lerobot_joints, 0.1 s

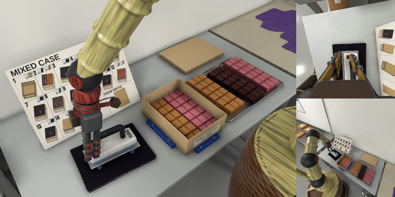R joints -39 25 38 84 12 28 -54, 484 407 115, 2 14 -99, 99 -12 0, 31. Torso joints 367. Base. Camera -6 545 778, 58 -43 -69, -60 -80 -1
{"j1.pos": -39.4, "j2.pos": 25.3, "j3.pos": 37.7, "j4.pos": 83.8, "j5.pos": 11.6, "j6.pos": 27.7, "j7.pos": -53.5, "grip.pos": 24, "t1.pos": 367.3, "forward.pos": 0.0, "left.pos": 0.0, "turn_left.pos": 0.0}

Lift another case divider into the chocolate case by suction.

{"j1.pos": -39.6, "j2.pos": 24.8, "j3.pos": 37.7, "j4.pos": 84.2, "j5.pos": 11.8, "j6.pos": 27.9, "j7.pos": -53.6, "grip.pos": 24, "t1.pos": 367.2, "forward.pos": 0.0, "left.pos": 0.0, "turn_left.pos": 0.0}
